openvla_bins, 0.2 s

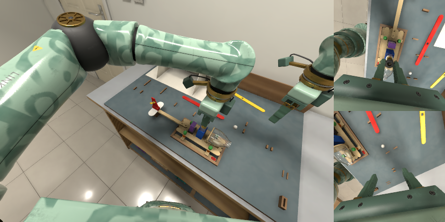R 363 5 408, 1 62 78, 79 -48 38, 69. L 134 30 428, 0 61 79, 60 -63 49, 22. Base. Camera 514, 0 -62 -78

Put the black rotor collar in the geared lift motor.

128 128 128 128 128 128 161 128 130 131 128 128 128 0 128 128 128
